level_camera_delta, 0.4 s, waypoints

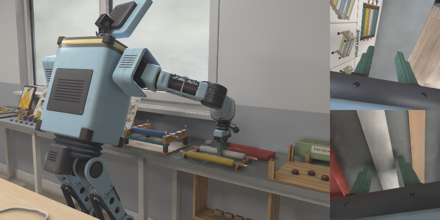R 298 487 1664, 0 100 0, -59 0 -81, 48. L -361 342 2066, 0 100 0, -59 0 -81, 40. Base. Camera 1274, 0 16 99, 100 -1 0

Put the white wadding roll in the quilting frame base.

R500500500499500501460 L500500500501500500500 B500500500
